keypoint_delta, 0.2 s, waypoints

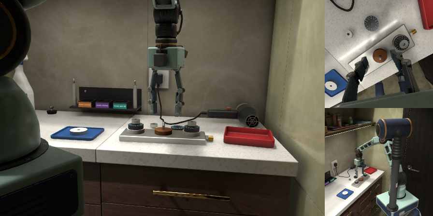R 13 154 796, 1 100 0, 90 -1 -43, 69. Base. Camera 1107, 0 19 98, 100 -2 0

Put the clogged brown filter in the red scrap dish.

R495503488499500499499500499
